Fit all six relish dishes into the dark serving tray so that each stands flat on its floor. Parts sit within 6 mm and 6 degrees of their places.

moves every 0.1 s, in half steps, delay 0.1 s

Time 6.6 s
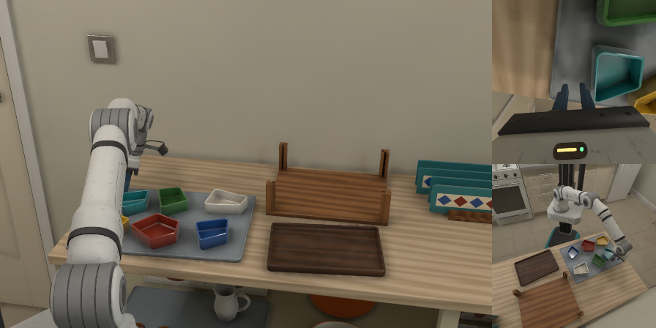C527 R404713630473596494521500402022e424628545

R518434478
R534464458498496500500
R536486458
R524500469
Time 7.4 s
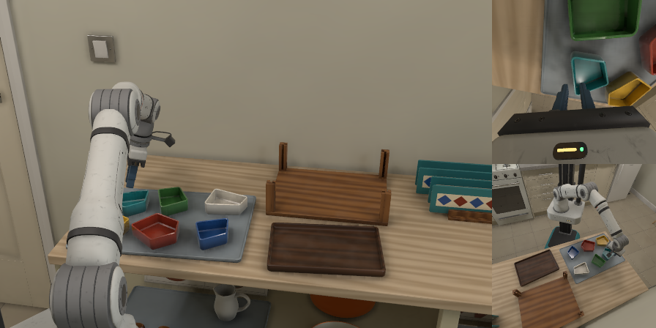C527 R410703622473596493523500403022e427615539

hold
hold
R500522500
R500542498
R500552498
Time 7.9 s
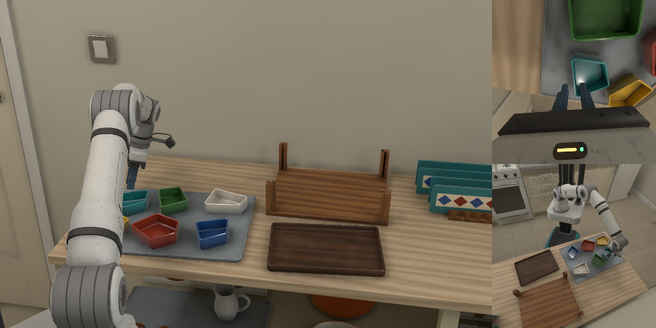C527 R411708622473596493524499403022e427617540

R500540500
R500524500
R500510500
R500500500
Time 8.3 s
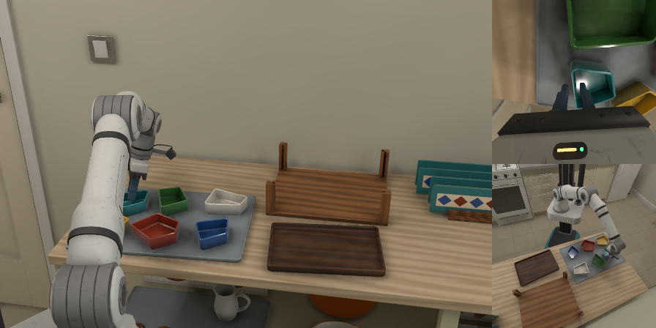C527 R411713622473596493524500403022e427620541

hold
hold
R500498500500500502478
hold
hold
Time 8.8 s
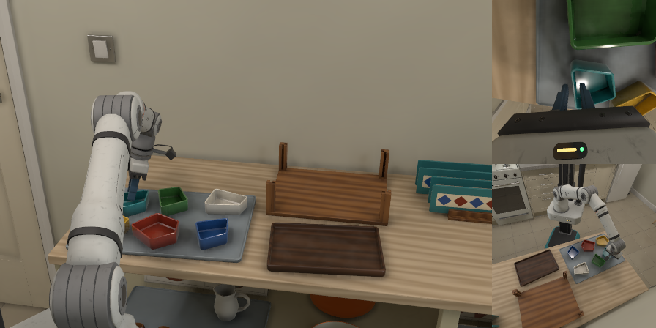C527 R411713622472596493523500403008e428620541

hold
hold
hold
R500478500
R500436500
